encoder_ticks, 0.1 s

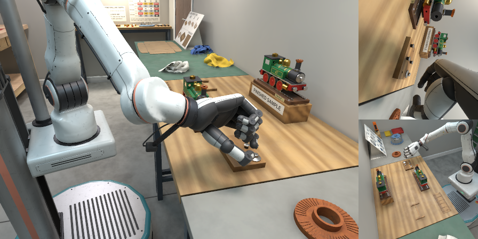R joints 72 15 111 69 64 154, 445 -545 930, 54 -67 -50, 79 62 2, 11, tips 24 44 155, 25 90 156, 9 62 105, -14 57 94, -30 55 85. Torso joints 367. Base. Camera 84 -856 1260, 39 79 -48, 90 -44 1
2869,2214,3316,2832,2773,3799,11,24,44,155,25,90,156,9,62,105,-14,57,94,-30,55,85,367,0,0,2048

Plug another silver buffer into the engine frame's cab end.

2868,2212,3318,2834,2769,3798,11,24,44,155,25,90,156,9,62,105,-14,57,93,-30,55,85,367,8,43,2048
